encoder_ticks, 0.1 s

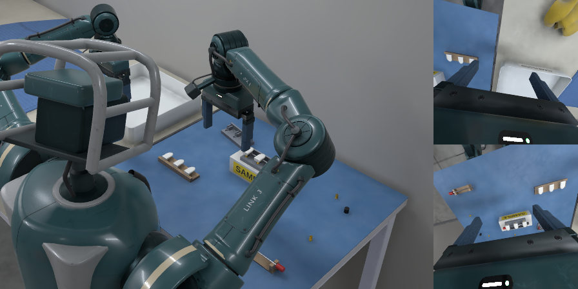R joints 122 3 -93 76 -58 97 -106, 414 53 222, 0 0 -100, 0 100 0, 110. L joints 156 77 -133 106 108 -108 26, 360 418 179, 0 0 -100, 0 100 0, 110. Torso joints 246. Base. Camera -289 -643 903, 56 58 -58, 73 -69 2
3438,2086,989,2913,1383,3147,838,110,3823,2926,534,3255,3280,824,2349,110,246,0,0,2048

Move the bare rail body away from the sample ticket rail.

3440,2088,990,2917,1384,3146,840,110,3825,2927,535,3257,3280,822,2351,110,246,20,5,2057
